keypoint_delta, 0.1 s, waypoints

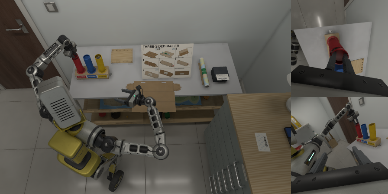R -164 1135 656, -91 21 37, 41 24 88, 80. L -556 1249 1076, 2 98 21, 30 -20 93, 21. Base. Camera 1508, 0 87 49, 100 0 0

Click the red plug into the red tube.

R500500500500500500500500499 L500505497501499503499500494 B500500500
